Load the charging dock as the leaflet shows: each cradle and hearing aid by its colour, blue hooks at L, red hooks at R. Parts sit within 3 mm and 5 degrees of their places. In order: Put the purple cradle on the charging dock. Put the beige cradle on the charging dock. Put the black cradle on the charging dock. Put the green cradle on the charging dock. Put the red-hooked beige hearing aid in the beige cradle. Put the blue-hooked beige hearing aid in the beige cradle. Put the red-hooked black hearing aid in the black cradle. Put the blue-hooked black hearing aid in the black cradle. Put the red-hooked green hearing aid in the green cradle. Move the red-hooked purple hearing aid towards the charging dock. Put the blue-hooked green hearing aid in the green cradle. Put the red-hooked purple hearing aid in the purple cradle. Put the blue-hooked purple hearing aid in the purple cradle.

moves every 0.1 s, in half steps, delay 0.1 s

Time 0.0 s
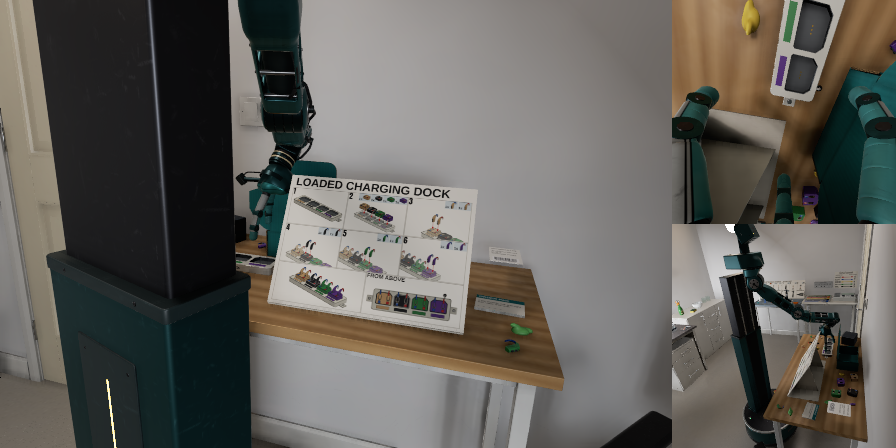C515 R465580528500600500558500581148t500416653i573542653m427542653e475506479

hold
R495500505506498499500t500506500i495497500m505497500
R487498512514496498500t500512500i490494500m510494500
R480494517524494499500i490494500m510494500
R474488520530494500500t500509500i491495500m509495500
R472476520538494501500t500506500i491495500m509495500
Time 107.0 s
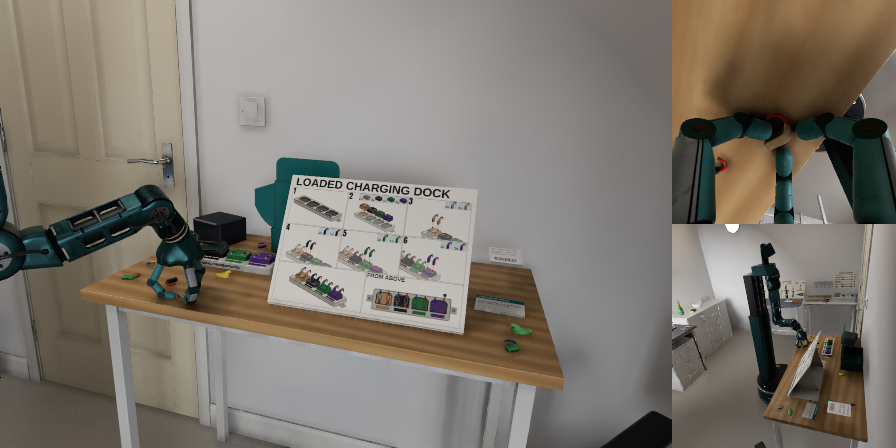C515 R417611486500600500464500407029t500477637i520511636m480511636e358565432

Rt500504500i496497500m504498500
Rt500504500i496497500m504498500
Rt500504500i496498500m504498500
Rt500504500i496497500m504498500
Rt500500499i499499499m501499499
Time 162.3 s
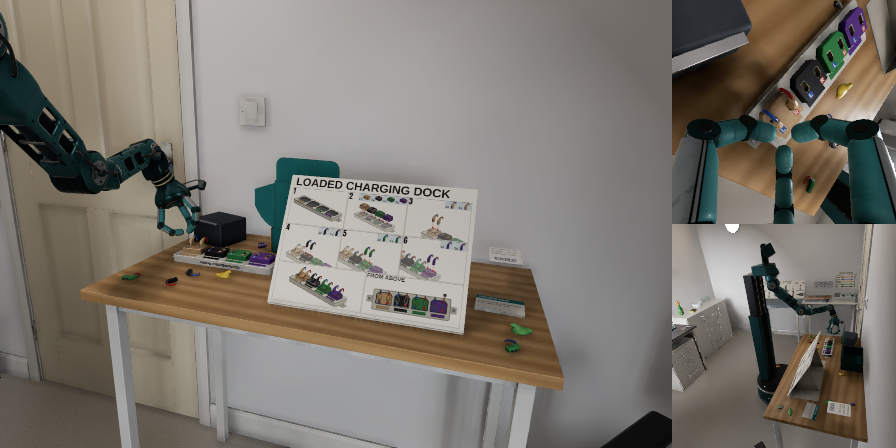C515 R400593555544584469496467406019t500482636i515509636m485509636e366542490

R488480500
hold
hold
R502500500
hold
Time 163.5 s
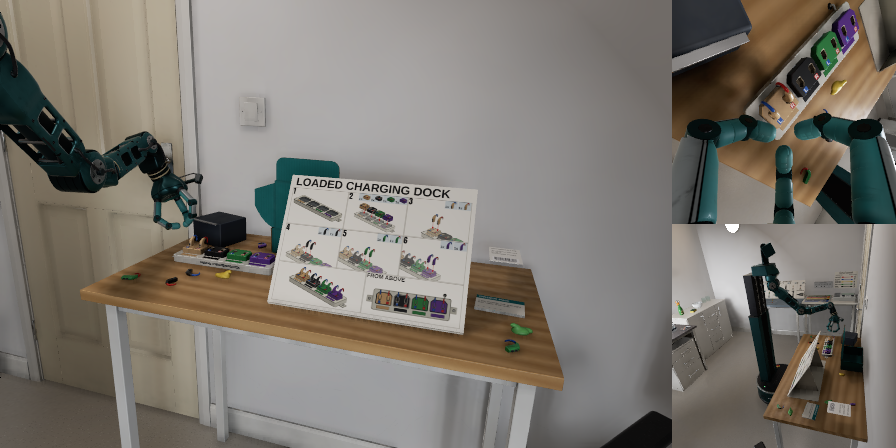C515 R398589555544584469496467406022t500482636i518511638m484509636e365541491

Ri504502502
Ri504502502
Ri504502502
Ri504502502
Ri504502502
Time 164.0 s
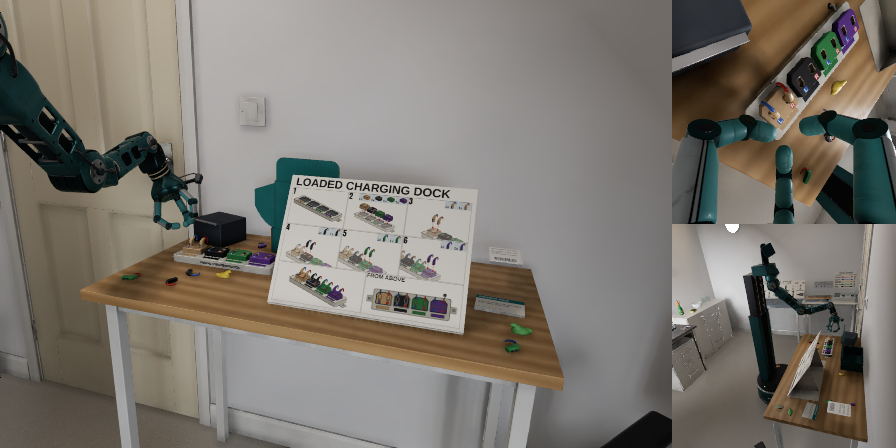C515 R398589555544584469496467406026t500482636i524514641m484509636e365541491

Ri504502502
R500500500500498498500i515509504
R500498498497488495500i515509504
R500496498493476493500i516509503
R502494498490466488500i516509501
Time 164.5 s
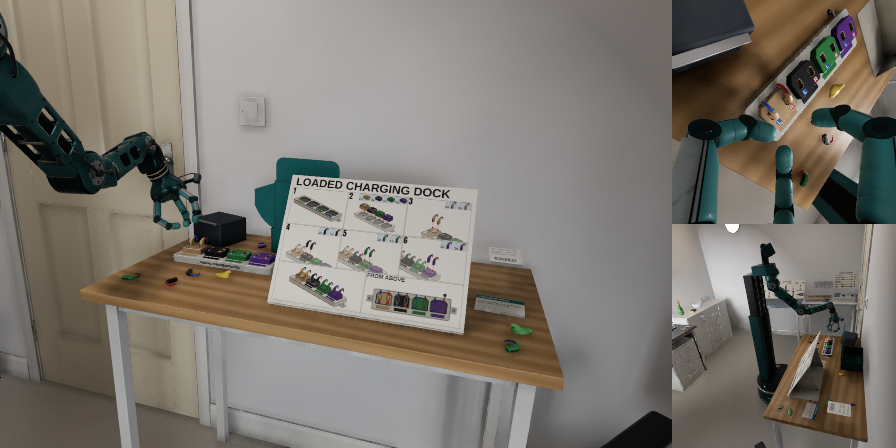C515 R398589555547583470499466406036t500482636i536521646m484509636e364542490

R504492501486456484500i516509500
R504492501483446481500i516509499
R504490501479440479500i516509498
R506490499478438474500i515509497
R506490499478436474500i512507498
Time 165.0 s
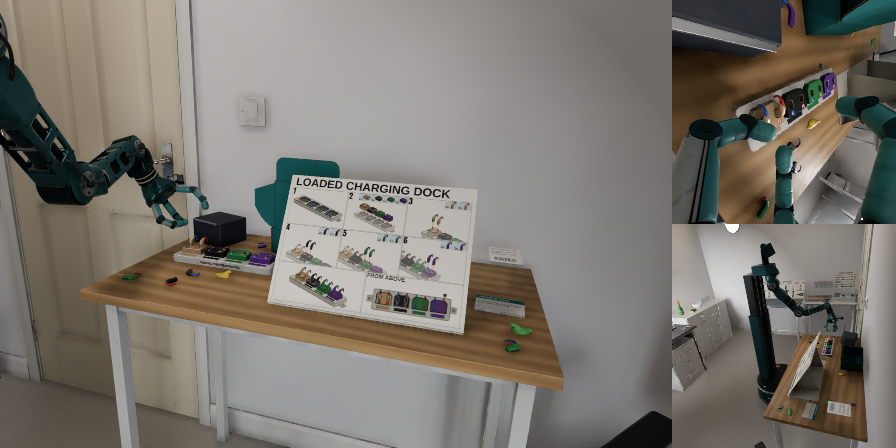C515 R400586555571569486535449421055t500482636i561535646m484509636e362547485

R506490501478436472500i509505498
R508490503476438472500i507504499
R508490501474438472500i506504499
R508490501474438472500i506503500
R508492501474440470500i506503499
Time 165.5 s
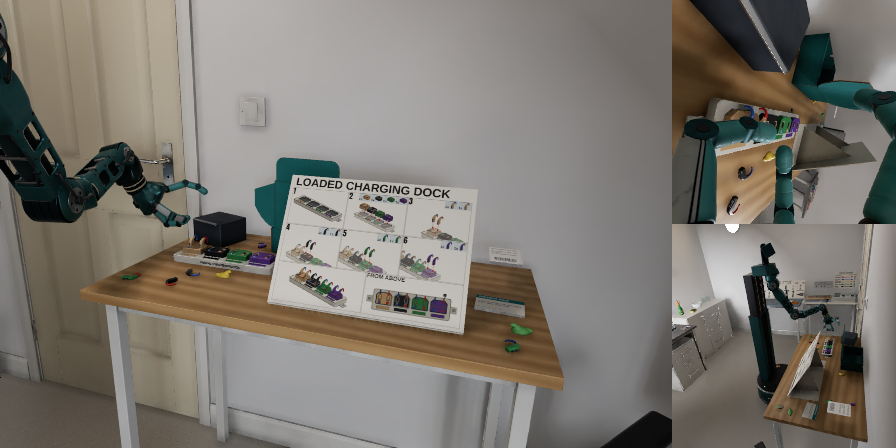C515 R402583556584550520554424463065t500482636i574543644m484509636e360553475

R508492501474440470500i506503499
R508490501472440470500i506503499
R506490503472440470500i505503499
R506492503473440468500i505503498
R508494503473442468500i506503498
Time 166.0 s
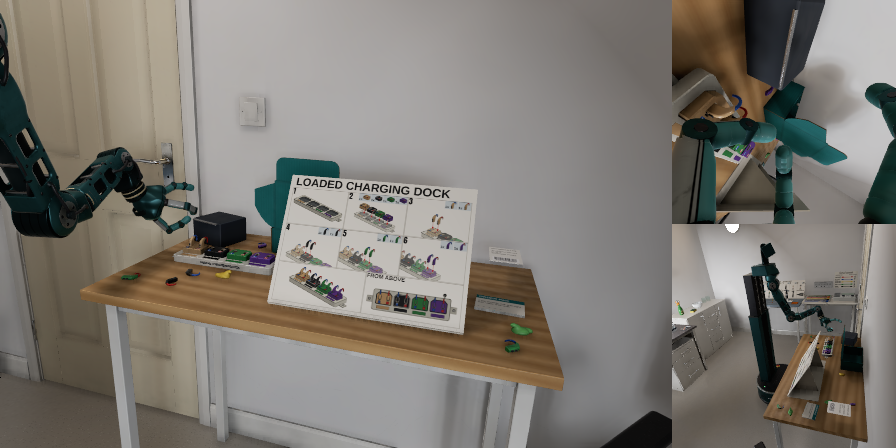C515 R403580558575538554538408512071t500482636i583548643m484509636e361558465

R507496505470442469500i505503498
R507498507470442469500i505503498
R507502507471440467500i505503497
R507506507471442467500i505503497
R505508507469442467500i505503497
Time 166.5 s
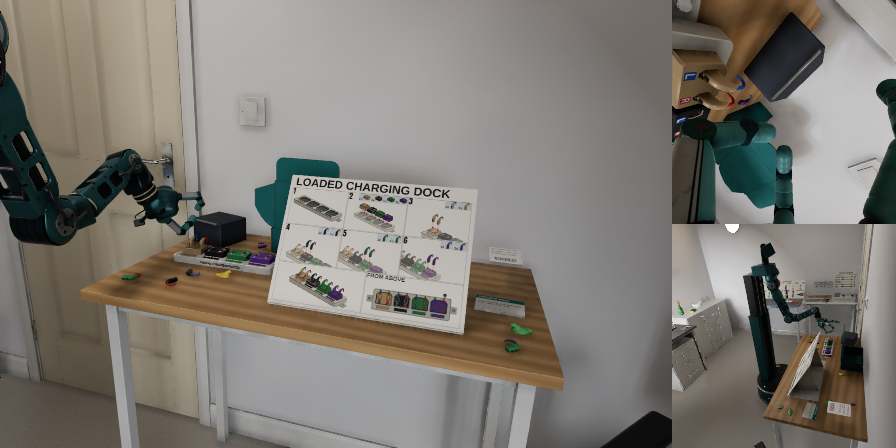C515 R405580560549538579494411546077t500482636i590552640m484509636e363560460

R505510507469442467500i505503497
R507510507469444467500i505503497
R507512507466444469500i505503497
R505512505464444468500i505503496
R505512505464444468500i503502498
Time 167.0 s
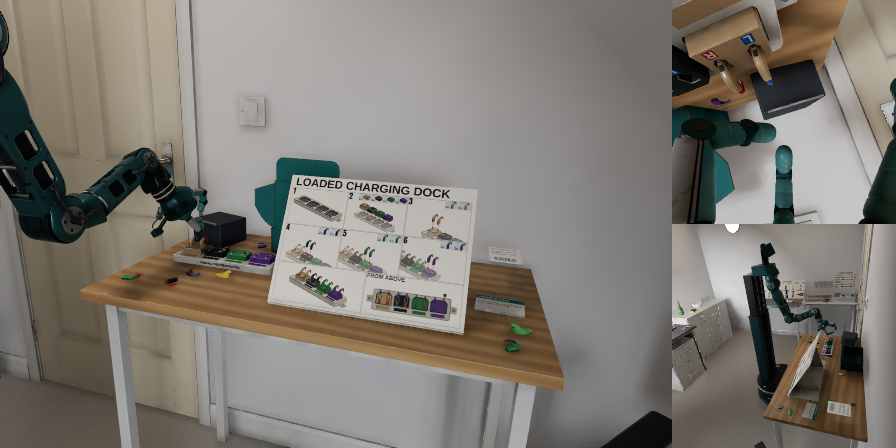C515 R406583562518553583444436553083t500482636i598556635m484509636e367559462

R503514505464444470500
R503512505466444471500
R504512503464444470500
R504512501464444472500
R504512501464444472500
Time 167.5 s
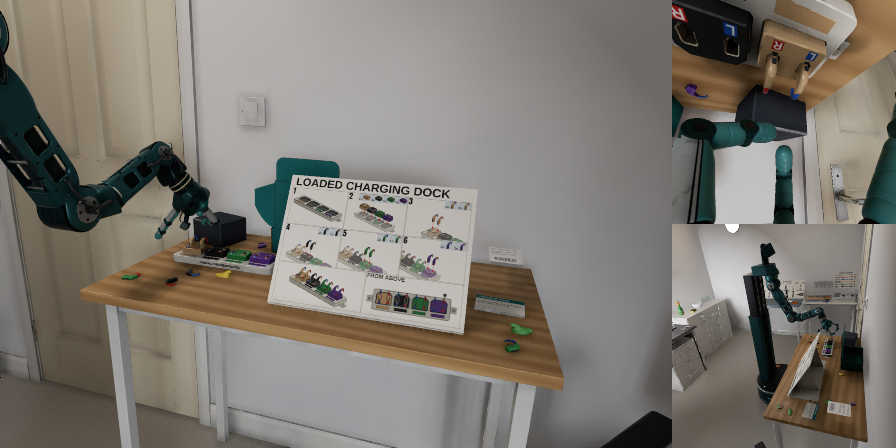C515 R406587562498574567411468533085t500482636i600558634m484509636e371556469

R504514499464444472500
R502512498461444474500
R502512498461444476500
R502512498463444476500
R502514498467444479500
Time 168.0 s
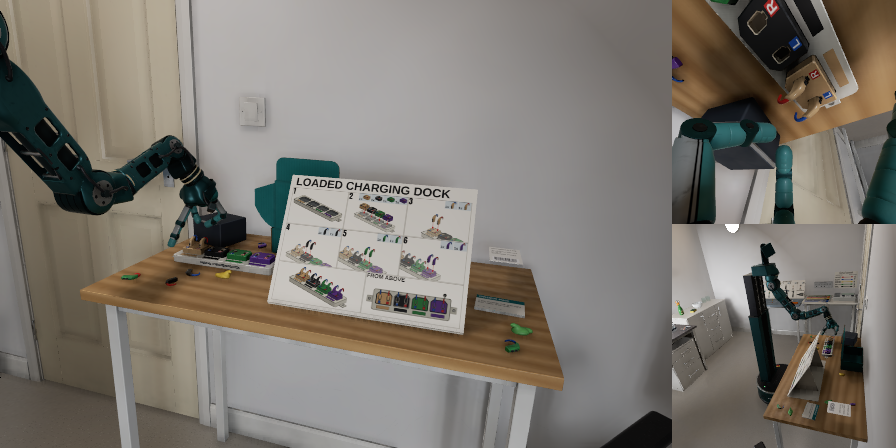C515 R407591561491594534401494489085t500482636i600558634m484509636e374550479

R502512498468450481500
R502510498474458484500
R500508498478464487500
R501506496483472491500
R500502498491484495500
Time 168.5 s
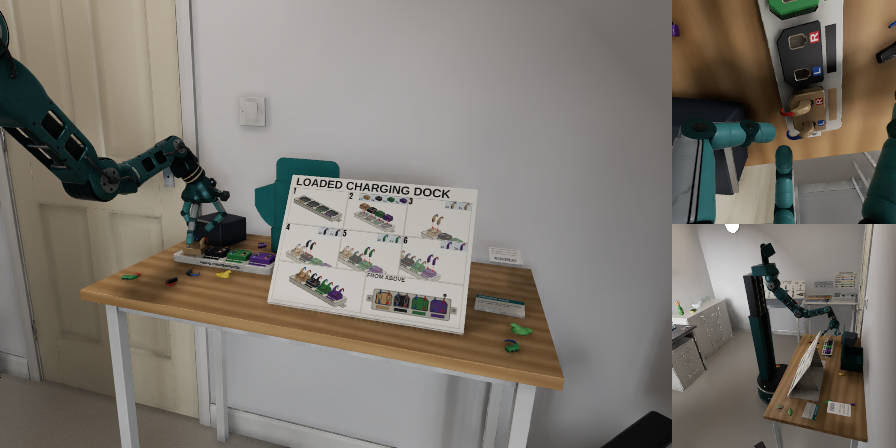C515 R408594560499600502416500446085t500482636i600558634m484509636e374544486

hold
R500500500
hold
R500500500500504500500
R502504500500522500500
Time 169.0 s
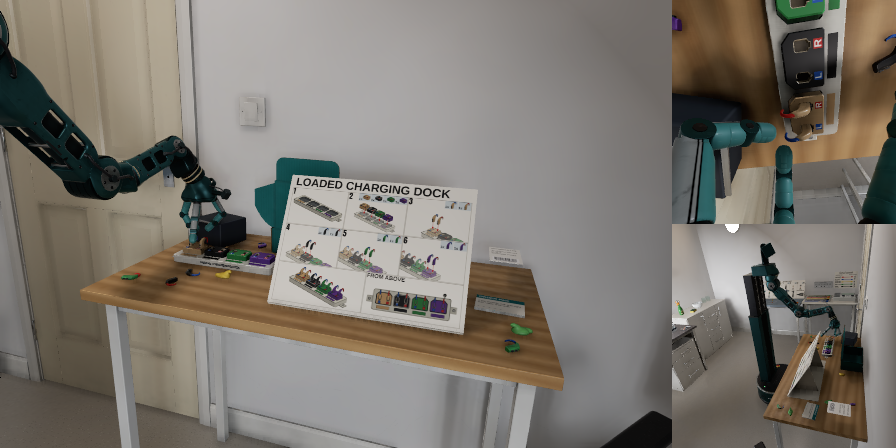C515 R408594559500600500418500443085t500482636i600558634m484509636e374543486

R502510500500542500500
R504512501500552500500
R504514503502548500500
R503522505500530500500
R501532504500512500500
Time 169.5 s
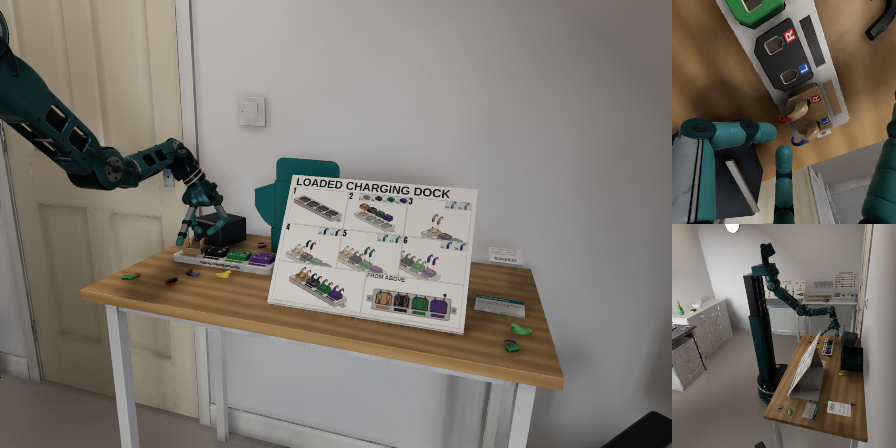C515 R409598560500600501403500476085t500482636i600558634m484509636e374539491

R500532502
R498528498
R499516494
R497508491
R497502491
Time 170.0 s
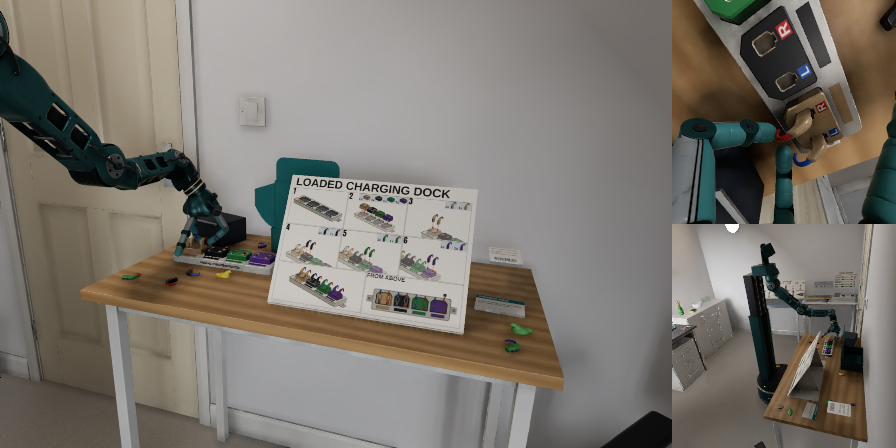C515 R409604560500600500402500478085t500482636i600558634m484509636e374538492

R497498493
R499494496
R497494495
R496494497
R494496497
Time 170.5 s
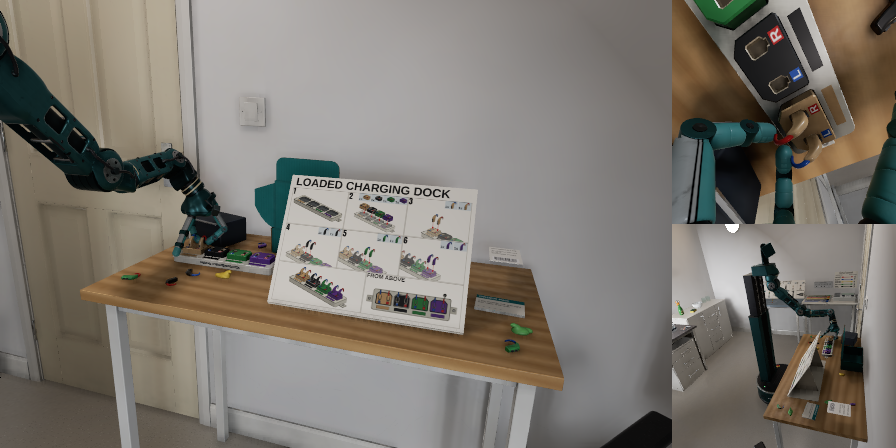C515 R408603558500600500402500478085t500482636i600558634m484509636e374540490

R494496499
R494496499
hold
hold
R502500500
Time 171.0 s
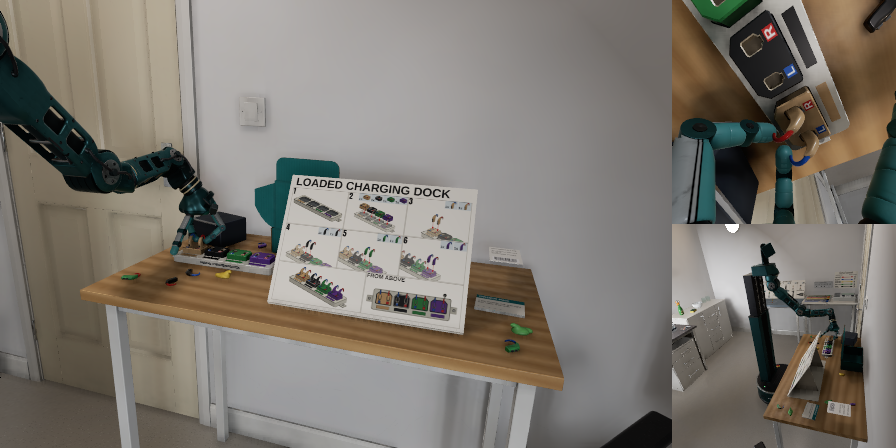C515 R407603558500600500402500478085t500482636i600558634m484509636e373541490

R504500501
R504502501
R504504501
hold
R502504502
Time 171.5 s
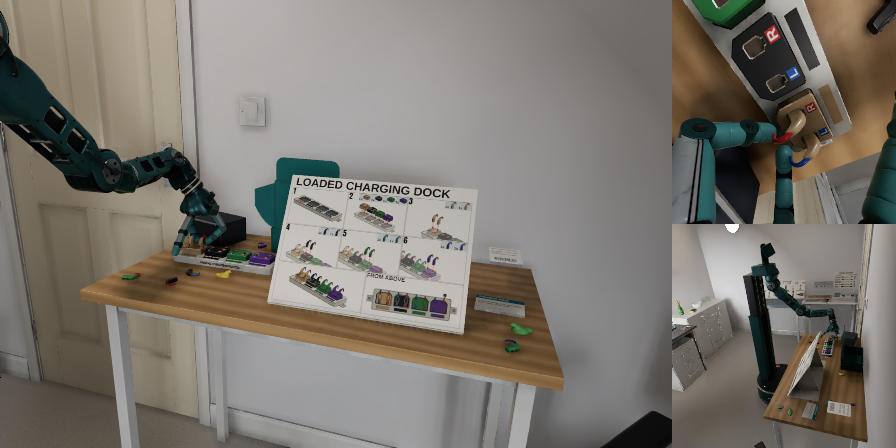C515 R407603558500600500402500478085t500482636i600558634m484509636e373541490

R501504504
R501504504
R501504504
R501502506
R503496509
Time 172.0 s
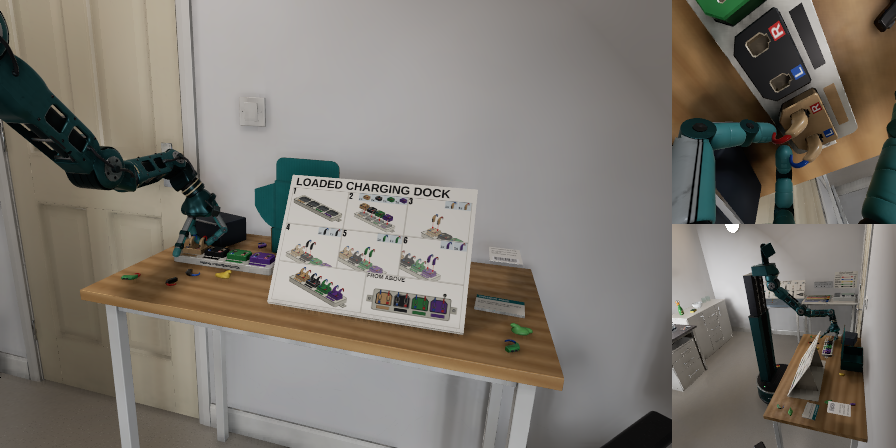C515 R408604559500600500402500478085t500482636i600558634m484509636e374539491

R503488509
R501472504
R500460498500496500500
R499466496500478500500
R499478496498460500500
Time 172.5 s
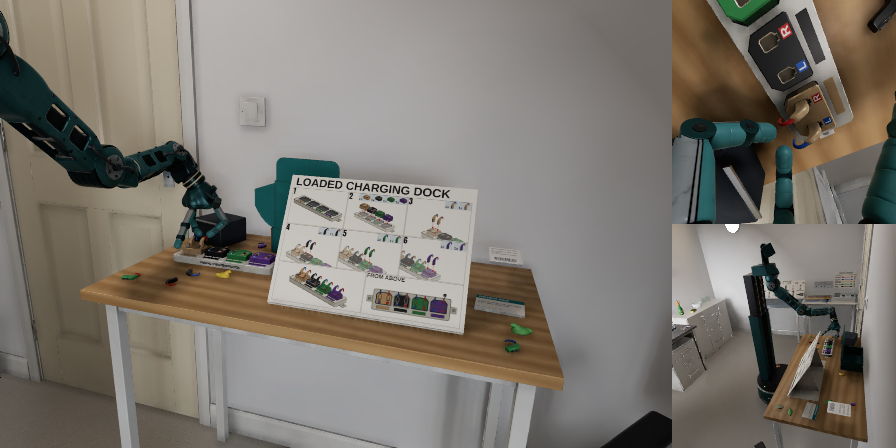C515 R408598560500600501403500475085t500482636i600558634m484509636e374539492

R498486498498450500500
R500486500500450500500
R500492498502468500500
hold
hold
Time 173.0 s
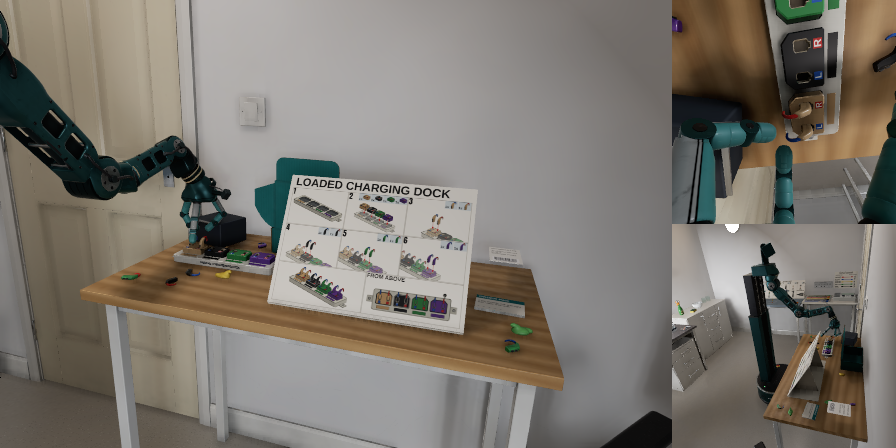C515 R408594559500600500418500443085t500482636i600558634m484509636e374544486

hold
R501490496505508505500t500487504i474485517m496503500
R500478486510516512500t500488500i466480519
R501468468512524516500t500494499i466481515
R500468449510530516500i480489505
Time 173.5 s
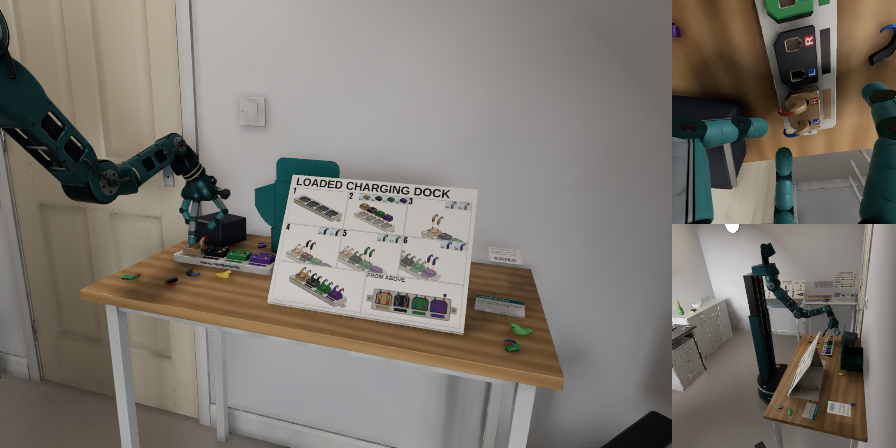C515 R408591558495600506414499449075t500472638i575543650m481511636e375545484

R493484424501534508500i487493501
R485506401488538500500t500501500i489494500
R482526390481540493500t500493506i489494500
R484540390479542489500t500488508i489494500
R487544397485542492500i489494500
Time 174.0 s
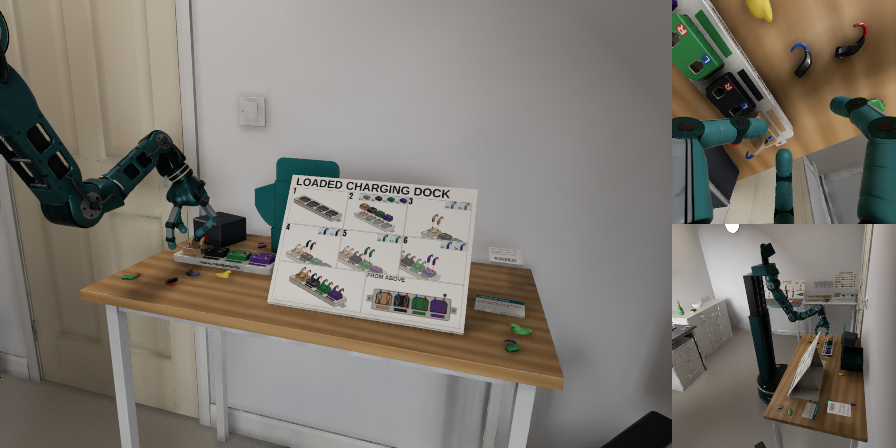C515 R405590537494600505403496477060t500472638i555532652m480512636e371554471

R490544405491542495500i489494500
R494538418496540497500i489494500
R495532428498534498500i489494495
R495524443500528498500i490494491
R496520457500522498500i490494486
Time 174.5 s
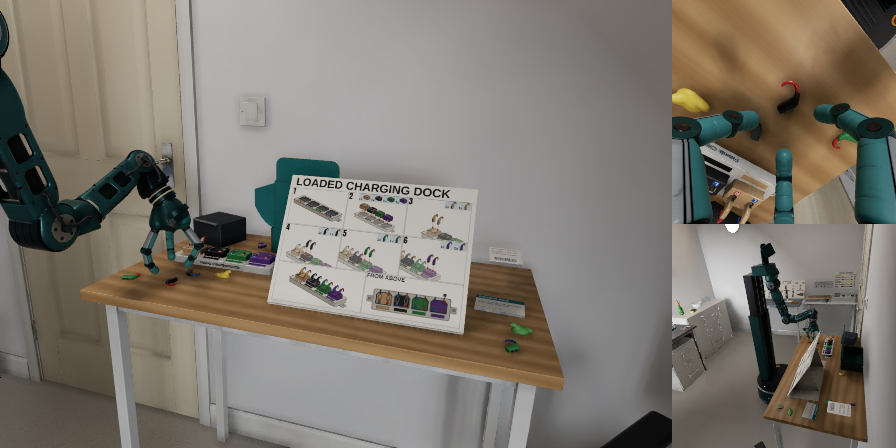C515 R402601512500600500401500516053t500462644i537521650m480512636e366561456

R499512478500512500500i490494488
R499504492i490494493
Rt500502499i498499500
Rt500509494i496498498m506497497
Rt500504494i497498499m499500500
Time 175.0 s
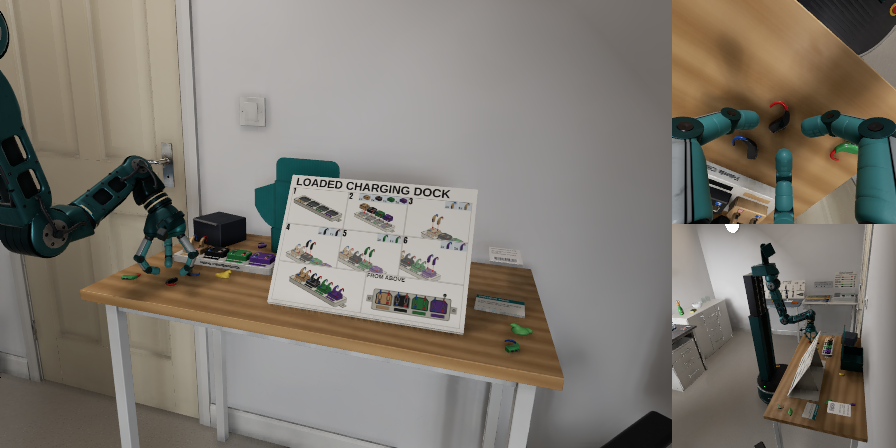C515 R402603508500600500403500524043t500463644i525514638m480512636e365563451

Rt500508494i495497499
Rt500507497i498499499m498501501
Rt500507497i492495495m508495496
Rt500500499i499499500m499500500
Rt500503500
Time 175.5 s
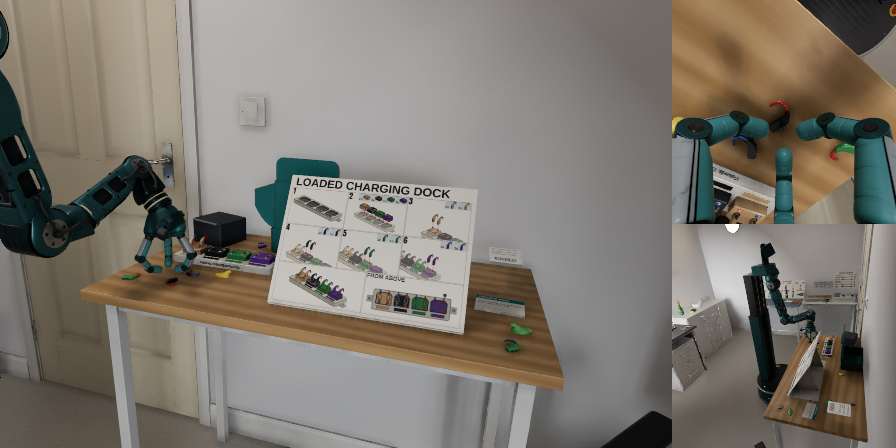C515 R402603508500600500403500524028t500474636i518511634m484509635e365563451

Rt500505498i496498499m502499499
Rt500502500i501501501m498501501
Rt500501501
hold
R500502500m498501501
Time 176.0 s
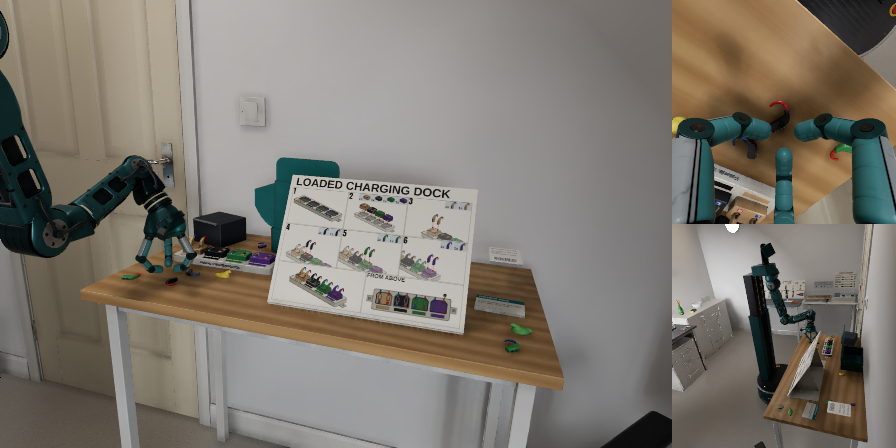C515 R402603508500600500403500523028t500476636i519511636m481511636e365563451

R500518500
R500536500
R500540498
R500532498
R500518500
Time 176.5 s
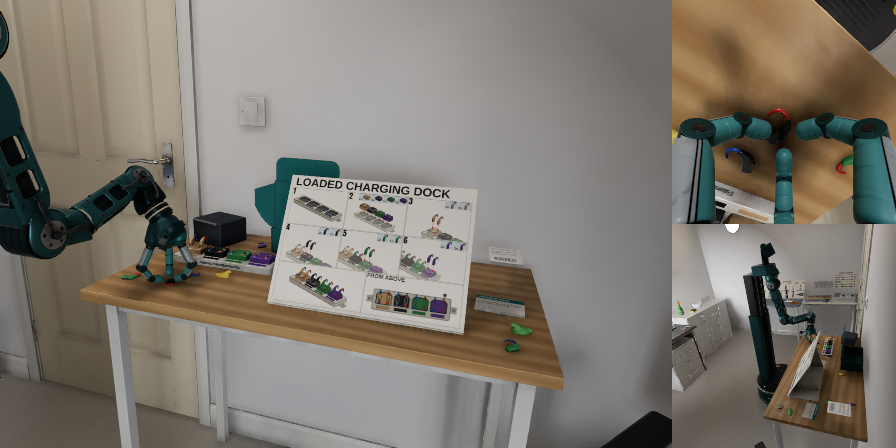C515 R402610508500600500403500523030t500476637i520511636m480511636e364563450

hold
hold
Rt500503500i498499500m502499500
Rt500506500i496498500m504498500
hold
Rt500504500i496498500m504498500
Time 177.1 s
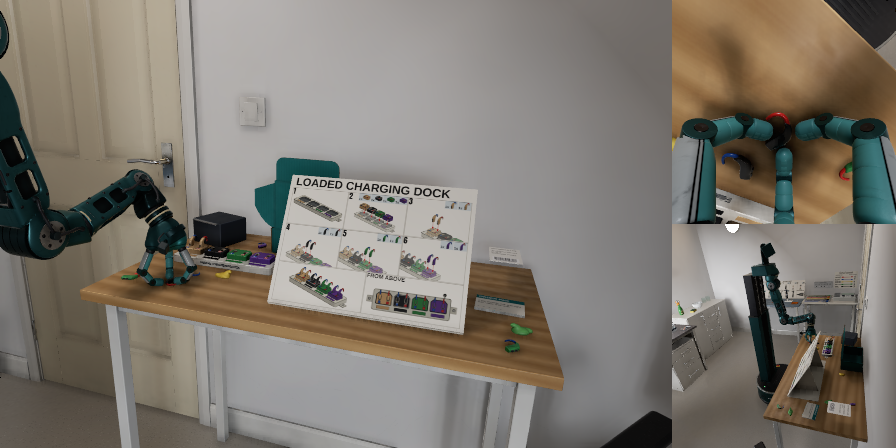C515 R402611508500600500403500524026t500479637i518511636m482511636e364563450

Rt500504500i496498500m504498500
Ri496498500m504498500
Rt500504500i496498500m504498500
Rt500500499i498499499m502499499
Rt500502497i496498496m504498496
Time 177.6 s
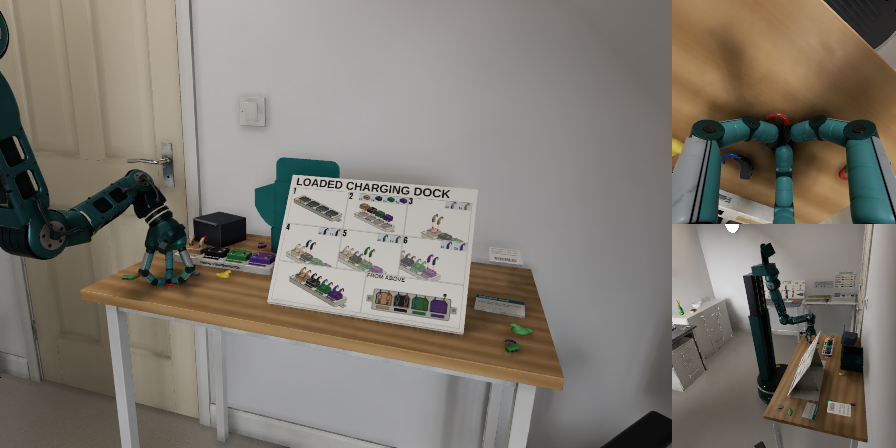C515 R402611508500600500403500523016t500484637i514508637m486508637e364563450

R500502500
Rt500504498i496497497m505497497
R500494500i497498499m504498499
R500488500
R500478500
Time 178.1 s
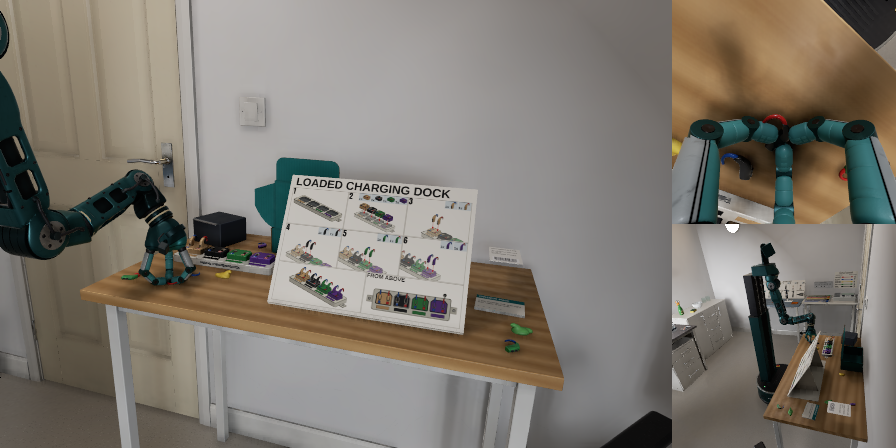C515 R402611508500600500403500523014t500484636i513507635m487507636e364563450

R498472498500498500500
R485472492498494498500
R466478483498488498500
R439488473498480500500
R423496464498474500500
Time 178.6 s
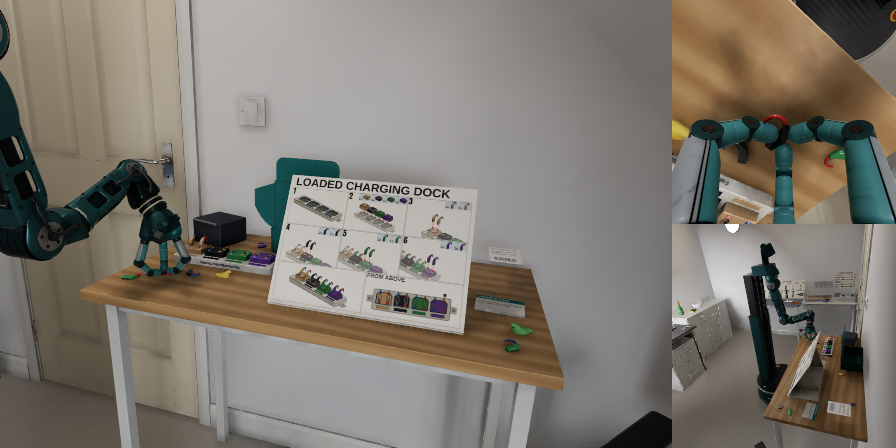C515 R398605506501600499402501519014t500484637i512507636m487507636e363563448

R415502459498470500500
R415504457500468500500
R423504460502470502500
R434502468501472504500i497497498m503497497
R447502474499476504500i497497498m503497497
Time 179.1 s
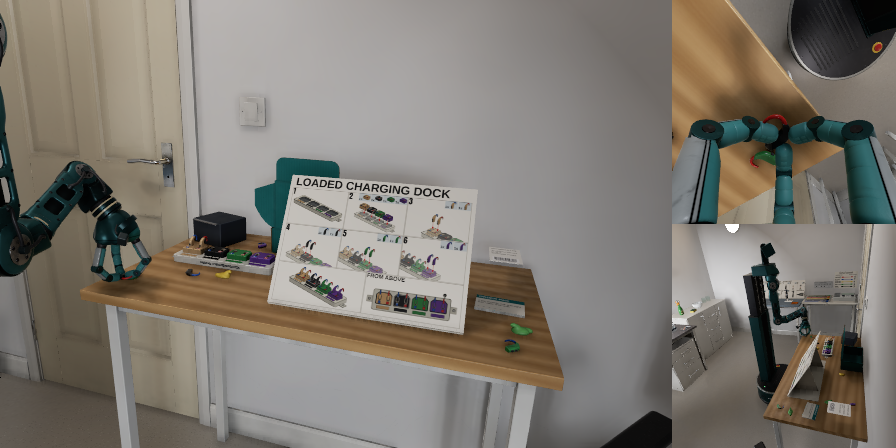C515 R377605496502600500400502493014t500484637i512507636m487507636e358565431

R459502480499482504500i498497498m503497497
R477502489500490502500i498497498m503497498
R492500497i498497498m503497498
Ri498497498m503496498
R500500500500500502500i498497498m503496497
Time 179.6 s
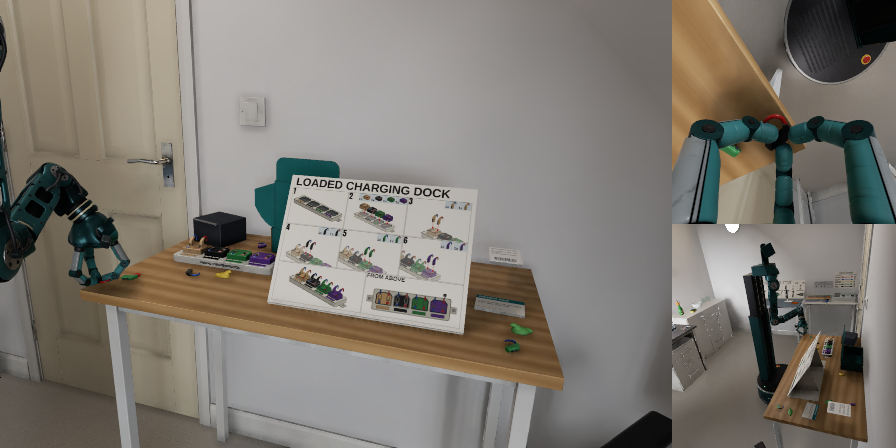C515 R368605492501600500402501479013t500484636i512507636m487507636e359565425

Ri498497498m503496497
R500502500i498497498m503496497
R498506498500506500500i498497499m503496498
R498512498500514500500i498497499m503496498
R499518496500518500500i498497499m503496498
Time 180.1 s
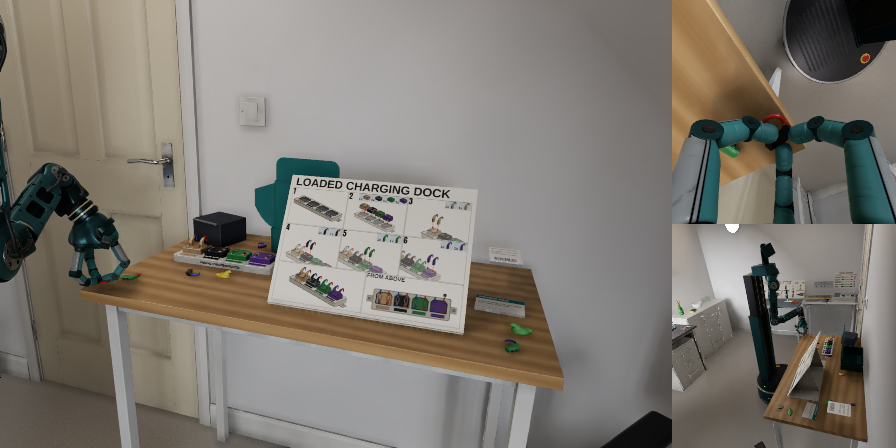C515 R368605492500600500402500479013t500484637i512507636m487507636e359565425

R499520496500518500500i498497498m503496497
R500520498500512500500i498497498m503496497
R500518500i498497498m502496497
R500512500i498497498m502496498
Ri499497498m502496498
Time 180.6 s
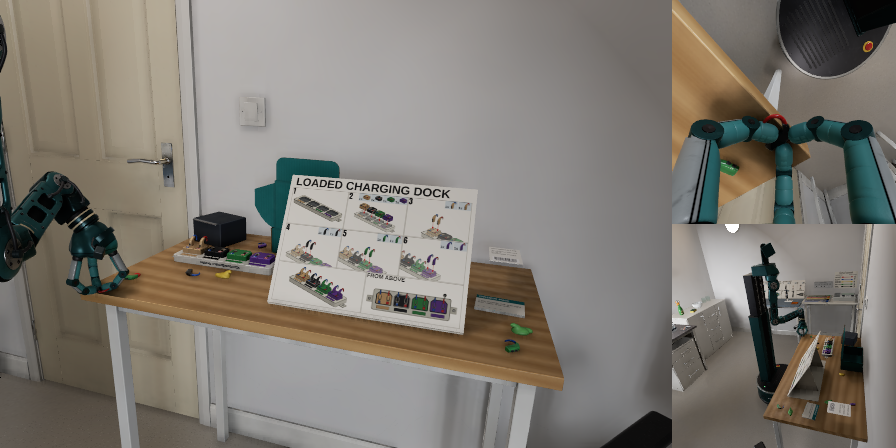C515 R368610491500600500400500492013t500484637i512507636m487507636e359565425

Ri499497498m502496498
Ri499497498m502496498
Rt500503498i499498499m502497498
Rt500501499i500499499m501499499
Rt500499500i501500500m499500500
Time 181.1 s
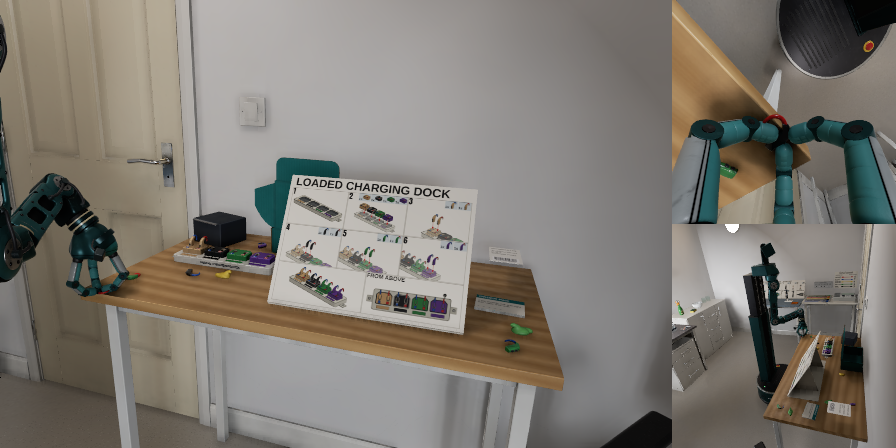C515 R368611491500600500400500492013t500484637i512507636m487507636e359565425

Ri501501500m499501500
Rt500498500i502501500m498501500
Rt500497500i502501500m497501500
Rt500494500i505503500m495503500
Rt500496500i505503500
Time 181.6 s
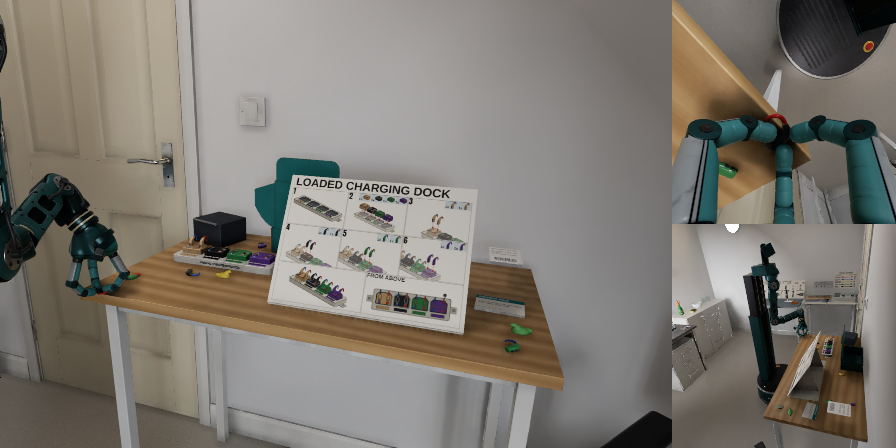C515 R368611491500600500400500492018t500482637i514508636m485508636e359565425

hold
Rm498501500
R500498500
R500486500
R498474500503498496500
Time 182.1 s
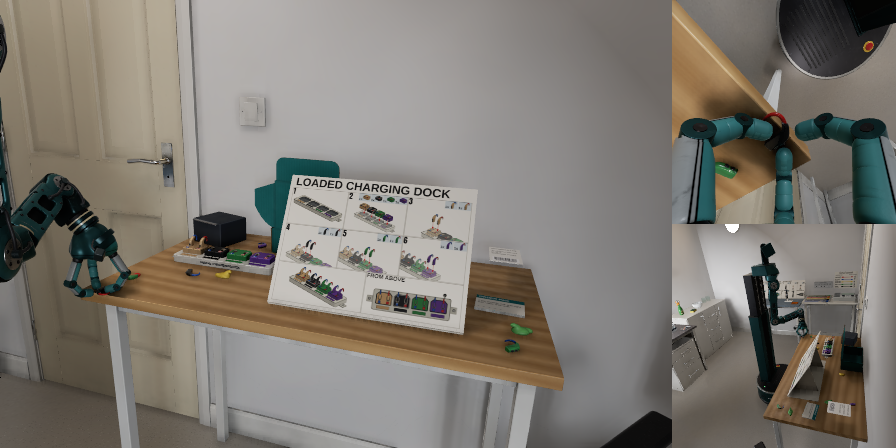C515 R368611491500600500400500492028t500478637i519511636m481511636e359565425

R495476495512496486500
R492486489522492475500
R490492484533486469500
R491494482541482468500
R494496485550480475500
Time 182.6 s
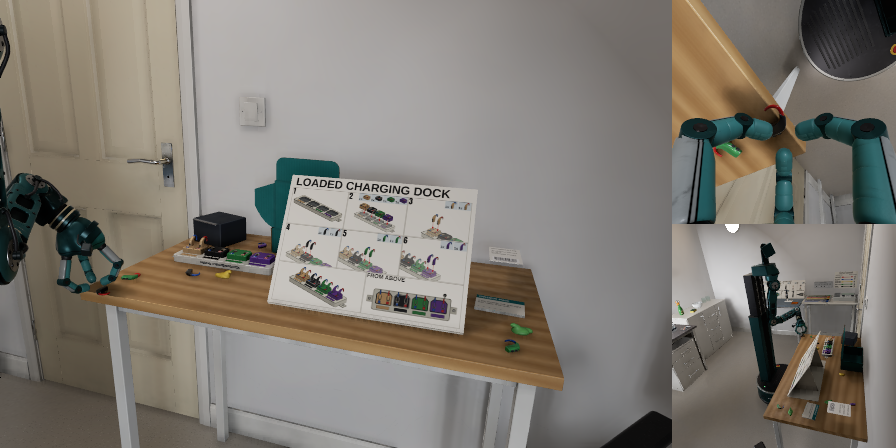C515 R367606489516598515402518488028t500478637i519511636m481511636e364564418

R499500492555480484500
R505504497551482496500
R506504499544484505500
R509504497535486507500
R507504497525490508500
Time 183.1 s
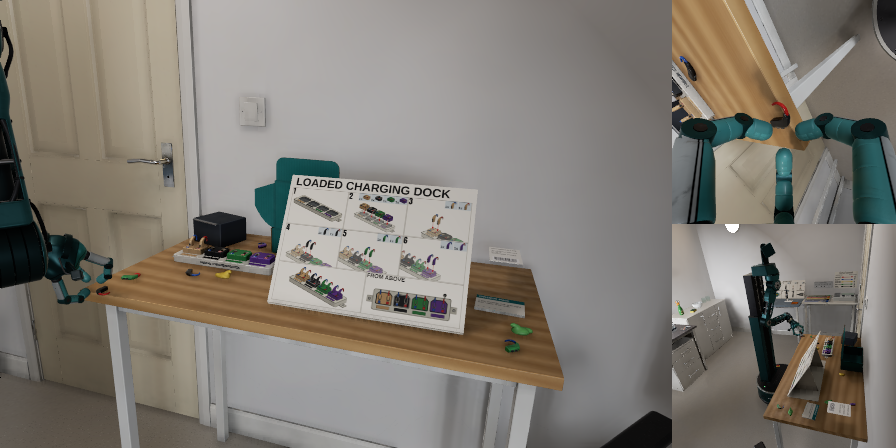C515 R367606488523580555408537485028t500478637i519511636m481511636e384557406

R504504499515494506500
R502502500
hold
hold
R501512506t500502500i499499500m502499500
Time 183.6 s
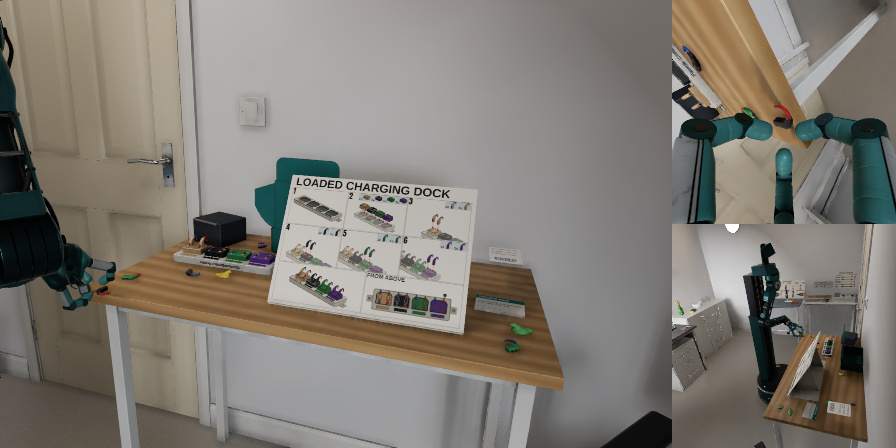C515 R368606489515571569408535485028t500478637i519511636m481511636e390554404

R504524513t500503499i498499499m502499499
R504524515t500502500i499499500m502499500
R502518512t500502499i498499499m502499499
R501510506t500499500i500500501m500500501
R502504502t500499500
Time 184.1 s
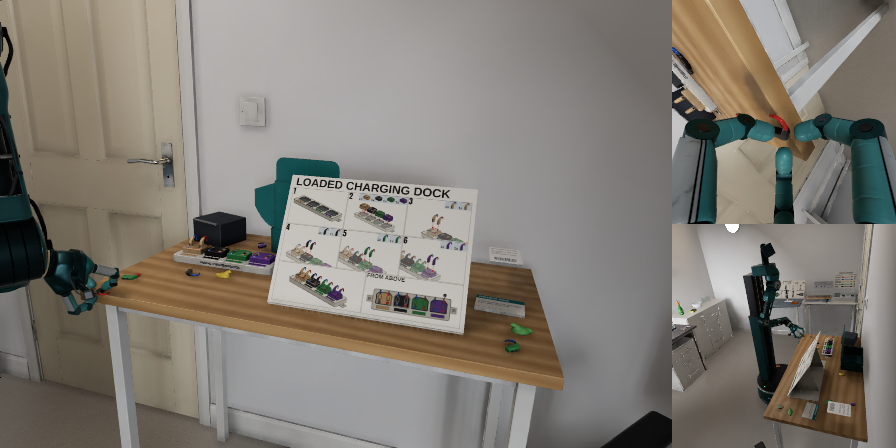C515 R368610491516571569408535485024t500480636i518510636m482510636e385555402

hold
hold
Rt500503500i497498500m503498500
Rt500505500i495497500m505497500
hold
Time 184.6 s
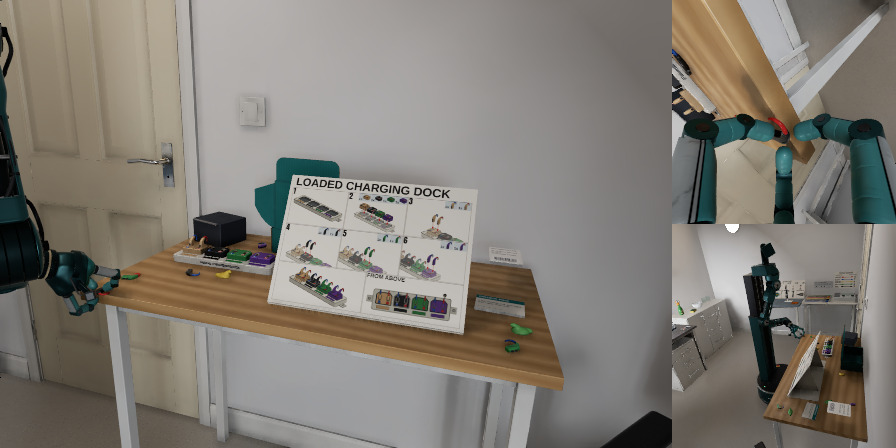C515 R368611492516571569408535485022t500481636i517510637m483510637e384555402

Rt500504500i495497499m505497499
Rt500504500i495497499m502499499
Rt500499500i499499500
Rt500501498i497498498m504497497
Rt500502497i496498497m506497496
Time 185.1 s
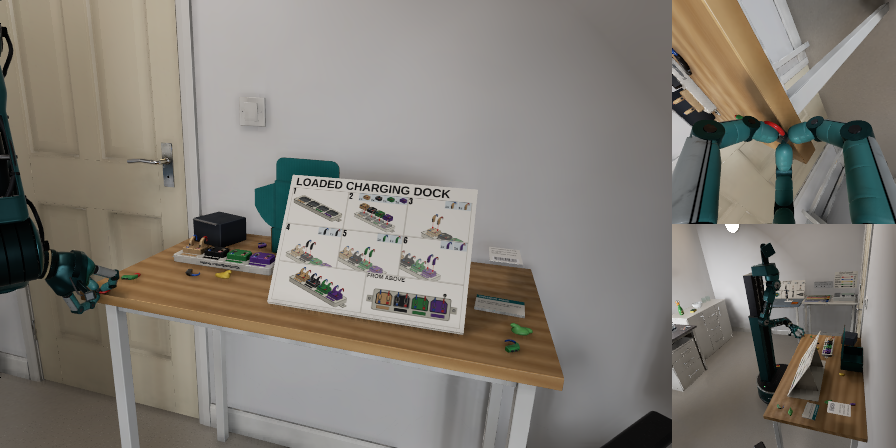C515 R368611491516571569408535485014t500484637i512507637m487508637e384555402

R500500500i498499498m504498498
R500496500i497498498
R500492500t500504498
R500490500t500503499i498499499m501499500
R500488502m501499500
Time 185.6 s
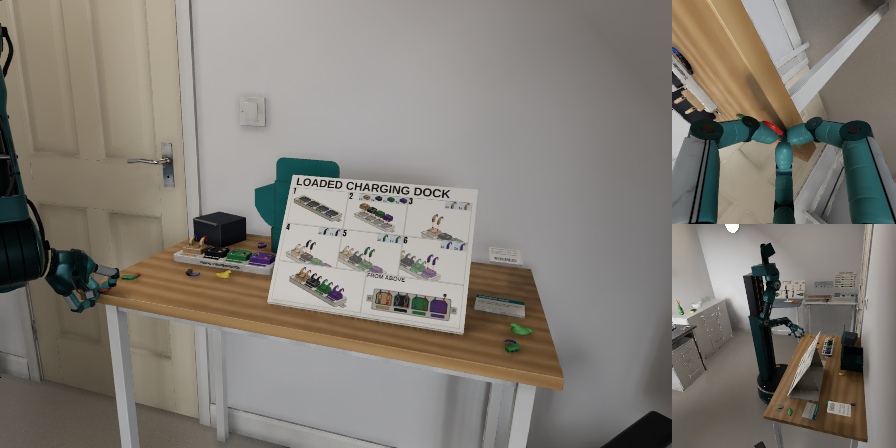C515 R368610491516571569408535485010t500484636i511506636m490506635e385555402

R496482512i498498499
R494474523i499499499m500499500
R493466535504508503500i499499499m499500500
R496464540507518507500i499498499m500499500
R504468541513532518500i499498499m499500500
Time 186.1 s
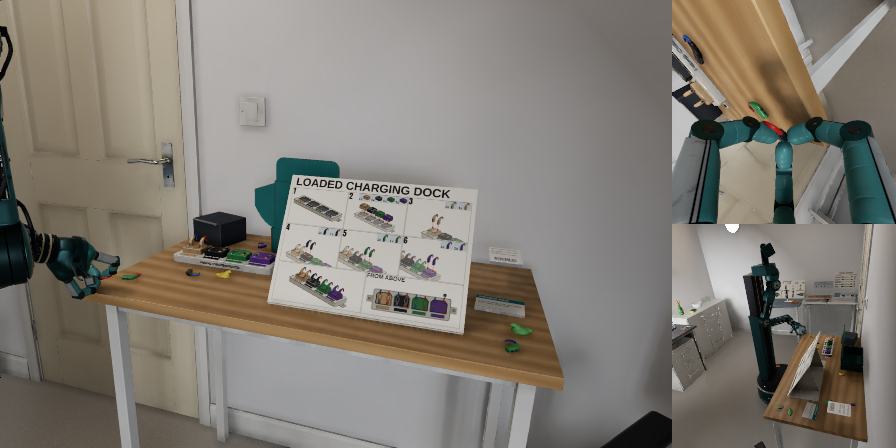C515 R367603497517570569407534489010t500485636i511506636m490506636e381557402

R514472539520546527500i499498499m501499499
R521476534525554532500i499498499
R524478532531556535500i499498499
R525482532535554536500i498498499
R528484530537550536500t500503498i498497499m502499499
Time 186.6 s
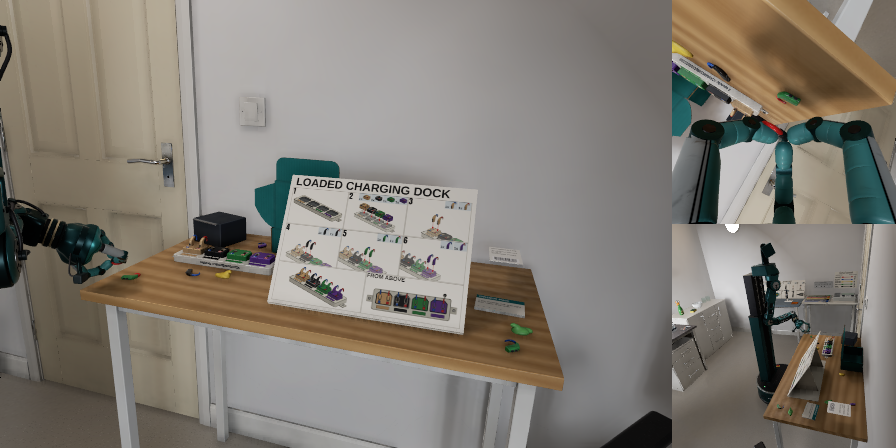C515 R372596506531560574407505535010t500485636i511506636m490506635e370562411

R530486529539548536500i497497499
R530488527541548537500i497497498m503498498
R530488527541550535500t500504497i497497497
R530488527542548533500i497497497
R530490527544548533500i497497498
